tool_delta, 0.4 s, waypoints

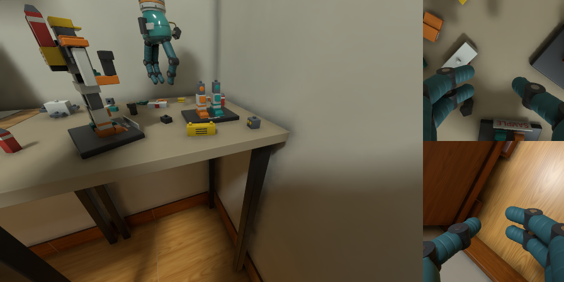R 252 644 -300, 4 78 -62, -77 42 49, 25, tips 0 -22 145, 12 21 147, -12 21 147. L -140 44 453, 1 100 -1, 80 -2 -60, 40, tips 0 29 145, 12 -28 147, -12 -29 147. Base. Head -3 29. Camera 919, 0 49 87, 100 0 0

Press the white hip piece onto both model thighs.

R500500500500500500501t500501500i500500500m500500500 L498463513502500574501t500500500i500500500m500500500 B500500500
